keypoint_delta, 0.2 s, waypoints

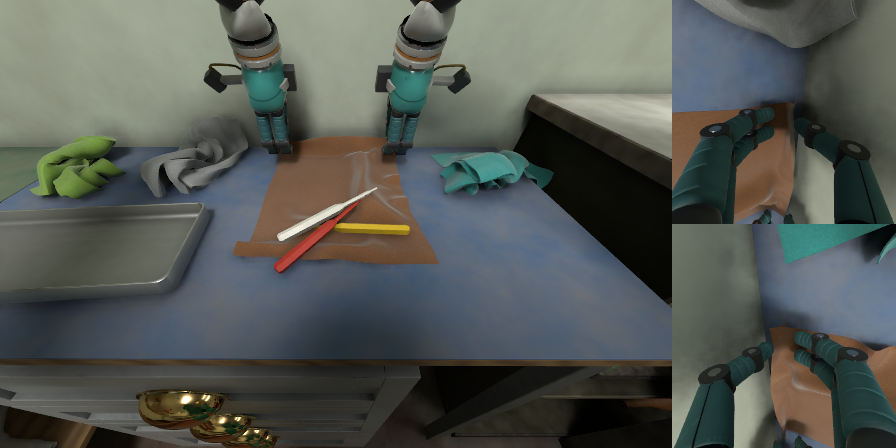R 104 187 434, 0 91 41, 0 41 -91, 23, tips 0 -20 146, 12 19 147, -12 19 147. L -99 185 435, 0 91 42, 0 -42 91, 22, tips 0 20 146, 12 -19 147, -12 -19 146. Base. Head 0 43. Camera 1049, 0 68 73, 100 0 0

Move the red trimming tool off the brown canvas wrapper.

R497476485500497505500501496t500499500i500502500m500502500 L497481490501498504501502496t500502500i500498500m500498500 B499500500
